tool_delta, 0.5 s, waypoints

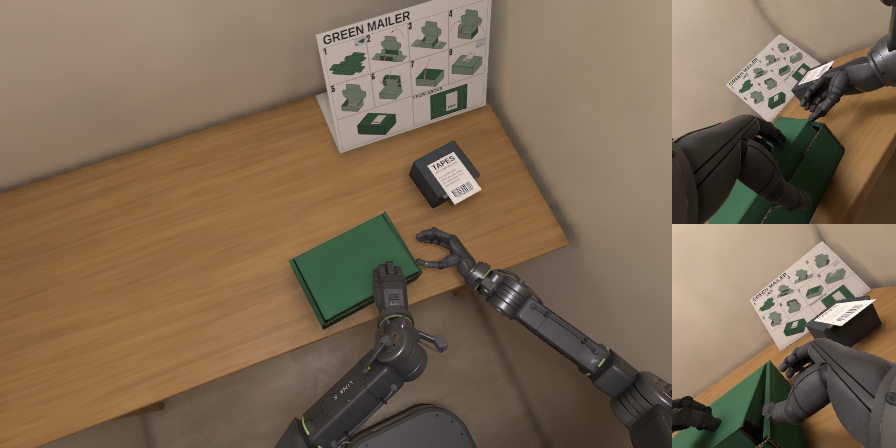R 183 900 263, -98 20 8, 8 0 100, 44, tips 13 11 104, 17 68 105, 4 67 106, -10 68 102, -23 69 92. L 116 885 172, 2 97 24, 3 24 -97, 70, tips 13 2 104, 17 -80 105, 4 -81 105, -11 -81 102, -23 -80 90. Base. Camera 1788, 0 94 34, 100 0 0

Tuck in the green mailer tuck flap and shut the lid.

R514528456500499499499t499500500i500500500m500500500r500500500l500500500 L503511520491497500499t500499500i501501500m500501500r500500500l500499499 B500500500
